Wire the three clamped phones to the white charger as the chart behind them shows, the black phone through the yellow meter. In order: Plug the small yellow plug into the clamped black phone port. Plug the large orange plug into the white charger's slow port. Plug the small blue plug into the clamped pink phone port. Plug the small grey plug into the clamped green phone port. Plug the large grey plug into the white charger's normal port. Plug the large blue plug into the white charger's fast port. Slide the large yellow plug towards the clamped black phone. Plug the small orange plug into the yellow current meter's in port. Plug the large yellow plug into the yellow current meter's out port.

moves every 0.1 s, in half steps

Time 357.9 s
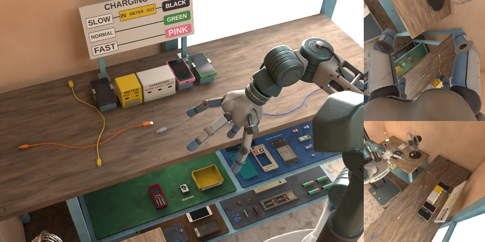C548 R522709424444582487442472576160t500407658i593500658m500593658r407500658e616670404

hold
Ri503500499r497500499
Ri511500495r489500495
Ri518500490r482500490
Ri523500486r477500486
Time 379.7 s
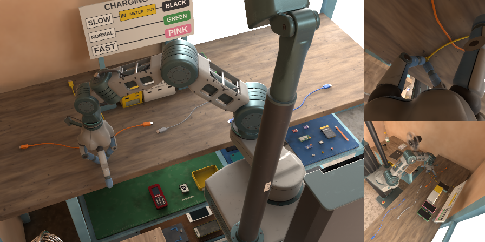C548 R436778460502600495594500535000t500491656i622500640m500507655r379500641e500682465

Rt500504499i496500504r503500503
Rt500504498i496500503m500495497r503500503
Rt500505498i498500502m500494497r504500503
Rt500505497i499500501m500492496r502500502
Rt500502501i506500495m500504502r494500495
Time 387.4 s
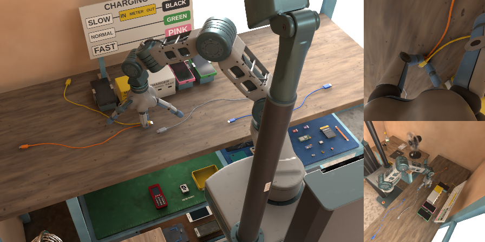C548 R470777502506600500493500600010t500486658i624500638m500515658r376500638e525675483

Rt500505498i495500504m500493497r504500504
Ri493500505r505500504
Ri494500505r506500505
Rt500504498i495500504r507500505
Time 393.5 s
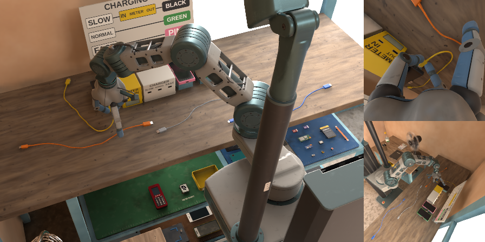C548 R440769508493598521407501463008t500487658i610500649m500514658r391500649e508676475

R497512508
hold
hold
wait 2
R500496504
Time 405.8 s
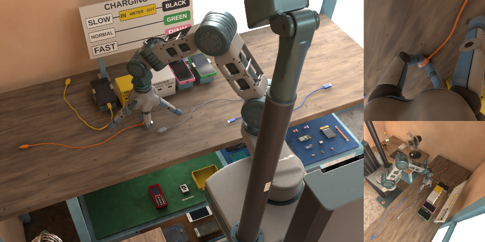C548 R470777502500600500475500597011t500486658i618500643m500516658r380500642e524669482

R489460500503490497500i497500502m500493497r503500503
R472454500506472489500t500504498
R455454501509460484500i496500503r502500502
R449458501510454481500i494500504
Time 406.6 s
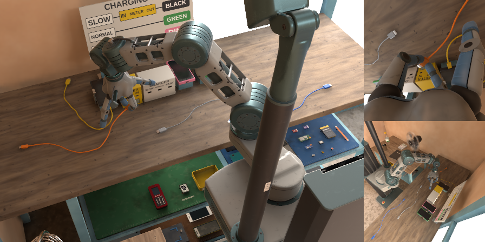C548 R454760506515597517429499570011t500486657i609500649m500516658r384500645e509673473

R456466530518452486500
R457466532520452486500
R469474540518458486500
R485490549515468490500r501500501
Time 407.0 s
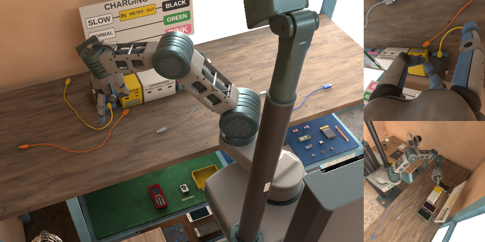C548 R447754514516593532410500544001t500490656i609500649m500510655r384500645e497676467

R502502553510480494500t500501502i515500489m500500503r492500493
R505504535t500502502m500500503
Rt500503501m500499502r493500494
Rt500504500m500496500
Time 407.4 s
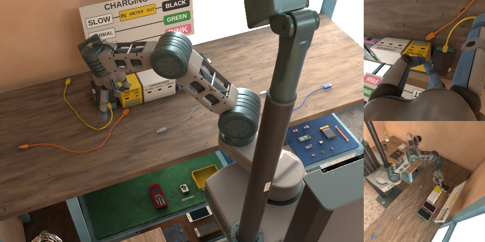C548 R447755520515592536408500539000t500492658i623500639m500510658r377500639e495677468

Rt500502499i501500499m500497499
R503498497498496501500t500504498i498500502m500494497r502500502
R510492487493484505500i496500504r504500504
R520484475487468510500i495500505r505500505
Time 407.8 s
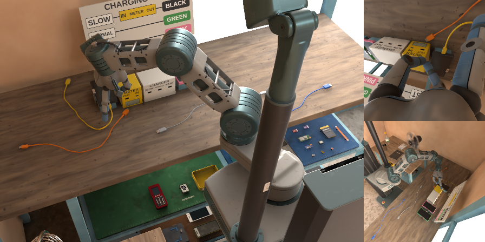C548 R448754518511593535405499531000t500493657i621500641m500508657r379500641e499675469

R531476460480452514500
R537474447472440517500i497500502r503500502
R540478439467434513500r502500502
R540488437464434506500i498500501
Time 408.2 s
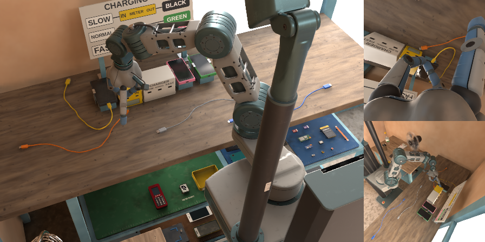C548 R455749507491598517401492491000t500493657i617500644m500508657r382500644e523664473

R536508438463434493500i495500504r504500503
R531526443460436481500i495500504r501500501
R531538447461438472500
R526546453464444469500m500496498r501500500
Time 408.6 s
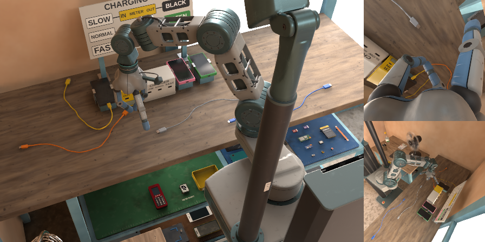C548 R462755494503599490413498450000t500493657i613500647m500508657r384500645e525665478

R521556461470452473500t500503499r500500499
R515560477477464481500r501500500
R507556495487482490500r504500503
R501544504t500502498r503500503
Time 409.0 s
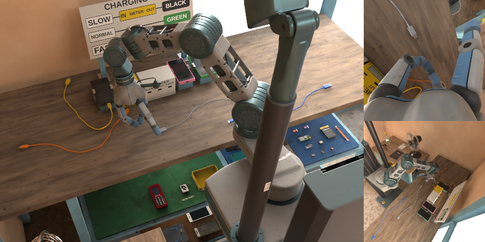C548 R465766490519596480426500433000t500493658i612500648m500509657r386500646e515673483

R500524504r503500502
R499508503500500500500
Rr500500499
Rr501500500
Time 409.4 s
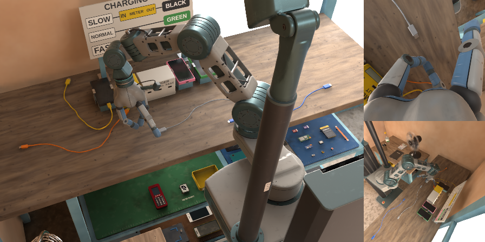C548 R465768491519596480426500433000t500493657i612500648m500508657r388500647e513674484

Rr500500501
Rt500502499m500497498r500500501
hold
Rr498500499
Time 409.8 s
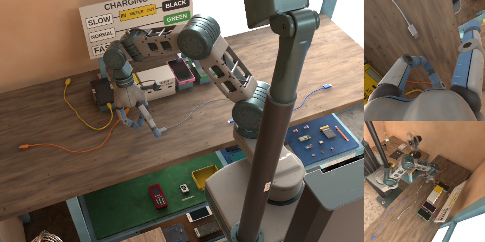C548 R465768491519596480426500433000t500493657i612500648m500509657r388500648e513674484

Rr495500496
R496506506
R490518513
R496522510
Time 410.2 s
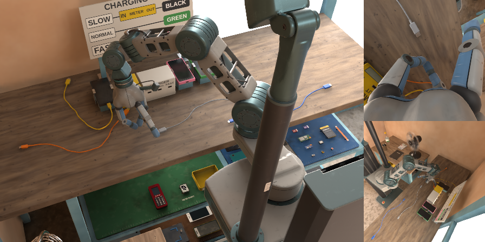C548 R463771492519596479426500433000t500493657i612500648m500509657r383500645e512675485

R511518500
R526510490
R536504482
R538500476
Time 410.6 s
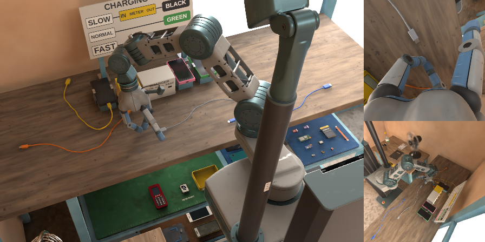C548 R469773490518596480426500433000t500493657i612500648m500509657r383500644e515674484

R539500474
R538500472
R537500468
R534498467t500503499m500496498
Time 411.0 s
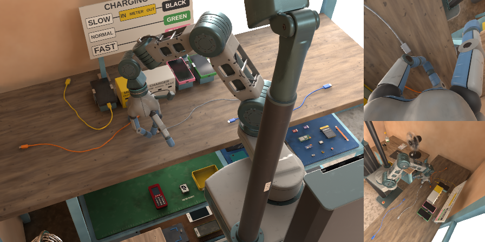C548 R477773484518596480426500433000t500493657i612500648m500509657r383500644e521670481

R532498468i499500501m500495498r501500501
R525488477
R515474490i499500500
R505462502t500503498i503500498
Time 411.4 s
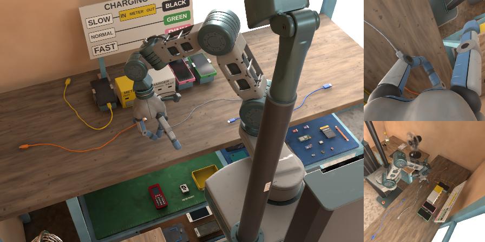C548 R481769480518596480426500433000t500493657i611500649m500508657r384500645e526666479

R498458507i503500498m500496498
R497468508t500503499i499500500
R499486503i501500499
hold
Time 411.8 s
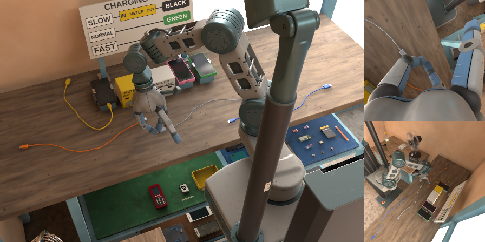C548 R481764481518596480426500433000t500493657i613500647m500509657r384500645e528665478

R500500500i499500501
Rt500502498
Ri498500501r499500500
Ri501500499
Ri501500499
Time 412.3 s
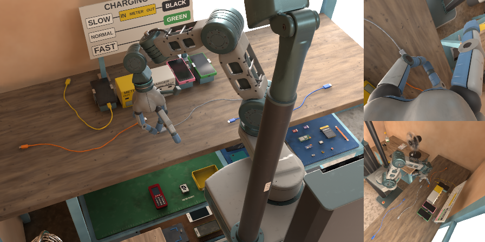C548 R481764481519596480426500433000t500493657i612500648m500508657r384500645e528665478

Ri499500500
R498500501500504500500t500502499i499500500m500497498
R493498505503518501500t500496500i503500498m500503499r497500498
R489498511506536500500t500488501i509500494m500511500r495500495
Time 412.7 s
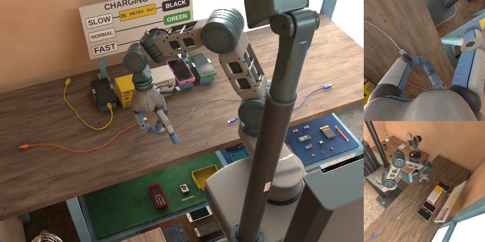C548 R480764482516596479420501440000t500491657i613500646m500510657r382500644e528665479

R483496516510554498500t500484501i512500491m500515501
R478496520513566499500r495500495
R476494520514572499500t500494500
R477494522514574499500m500502500
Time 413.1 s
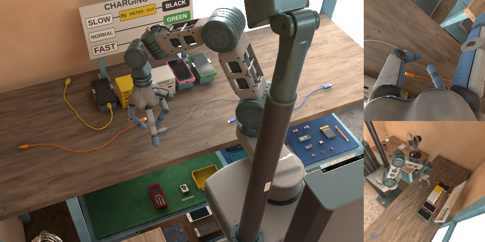C548 R476763485509598482403505477027t500477658i623500639m500523658r377500639e529664478

R476494520514574499500
R474496521514574499500t500501500
R474494521514574499500
R474494521514574499500e497500493
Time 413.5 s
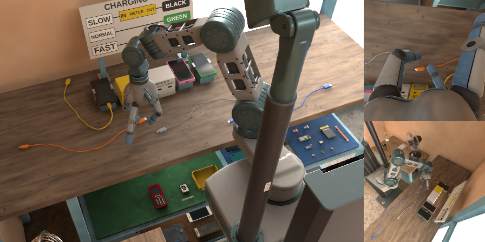C548 R469762490502599490407506537027t500477658i624500638m500523658r376500638e528663476

R476494520515574500500
R478498521515570500500
R480504521513560499500
R484512519508546499500
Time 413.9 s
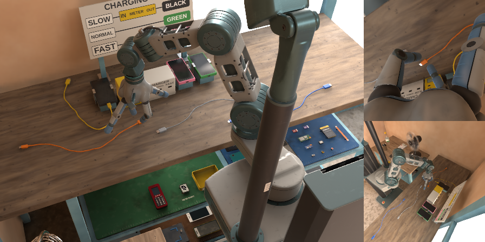C548 R465762495500600498434501575027t500477658i624500638m500523658r376500638e526663475

R494522522504524500500
R499524520503508501500
R502516510
hold
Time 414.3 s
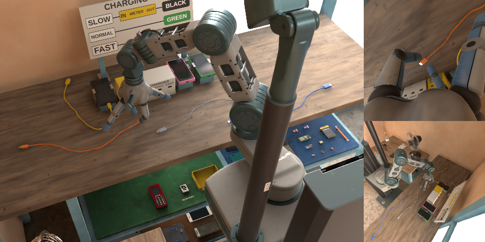C548 R464766498500600500440500580027t500477658i624500638m500523658r376500638e523664476

hold
hold
hold
R501512508
R502524516
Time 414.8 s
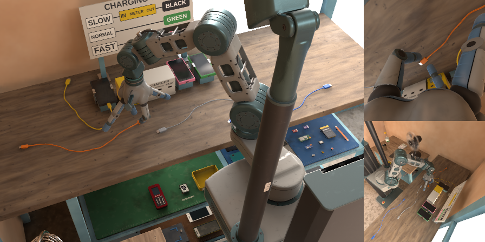C548 R464766498499600500440500580027t500477658i624500638m500523658r376500638e523664476

R503534525499498498500
R503536525
R503536523
R503534518
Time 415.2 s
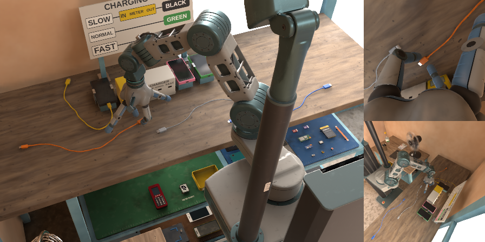C548 R465774503500600500439501579027t500477658i624500638m500523658r376500638e519668480

R503528512
R502522506
R501512502
hold
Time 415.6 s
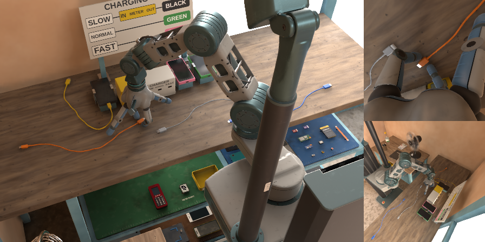C548 R465778505500600500439500579026t500477658i624500638m500523657r376500638e517669481

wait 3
Rt500505500m500495500
hold
Rt500505500m500495500
Rt500505500m500495500
